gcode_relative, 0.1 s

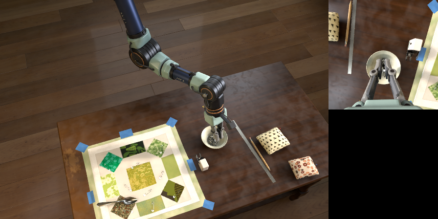R 39 502 71, 12 33 -94, 94 -34 0, 7. Base. Camera 639 681 1144, -45 -33 -83, -59 80 0

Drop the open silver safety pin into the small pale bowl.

G91 G1 X-0.4 Y0.5 Z-6.4 A0.0 B0.0 C0.0 S6.5
